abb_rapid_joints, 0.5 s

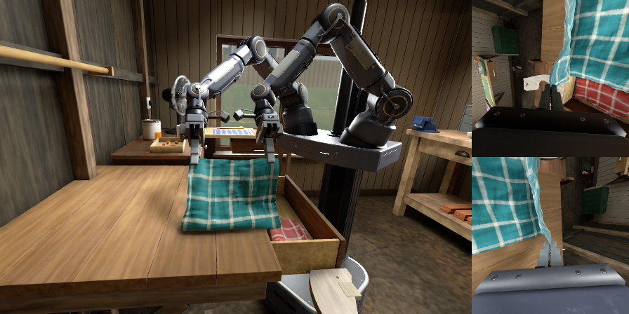R joints -11 63 -15 62 -136 -39 6, 700 -42 968, 37 55 -75, 42 62 66, 2. L joints -50 61 -28 92 134 -51 -149, 527 79 975, 37 54 -75, -43 -62 -66, 2. Torso joints 593. Base. Camera 987 471 1156, -62 -73 -28, -77 64 4
T_ROB_R: MoveAbsJ [-11.0,63.1,-15.3,62.3,-136.3,-38.7,5.8], vmax, fine, tool0;
T_ROB_R: g_MoveTo 1.9;
T_ROB_L: MoveAbsJ [-50.0,61.1,-27.8,92.0,133.9,-50.5,-148.8], vmax, fine, tool0;
T_ROB_L: g_MoveTo 1.9;
Set_torso [593.2];
Set_base [0.0,0.0,0.0];

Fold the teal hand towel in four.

T_ROB_R: MoveAbsJ [-6.8,61.7,-12.4,67.8,-134.1,-35.5,-1.7], vmax, fine, tool0;
T_ROB_R: g_MoveTo 0.0;
T_ROB_L: MoveAbsJ [-52.1,65.1,-26.4,91.9,134.0,-50.6,-143.9], vmax, fine, tool0;
T_ROB_L: g_MoveTo 0.0;
Set_base [0.0,-0.1,0.0];
